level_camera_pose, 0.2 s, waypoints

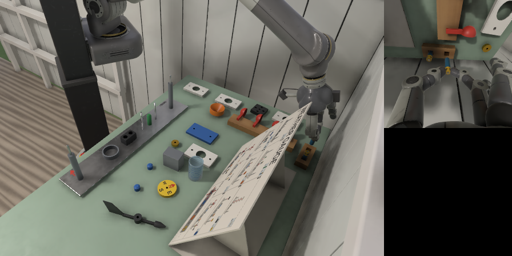R 419 563 611, 33 94 -14, 52 -6 85, 7, tips 0 -16 175, 30 102 173, 0 14 176, -30 100 174. Base. Camera 665, 3 68 74, 100 -4 0
R605641403533594486552494585007t500500500i500500500m500500500r500500500 B500500500

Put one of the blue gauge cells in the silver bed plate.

R605627403532594486552494585000t500522490i500497501m500465481r500495502
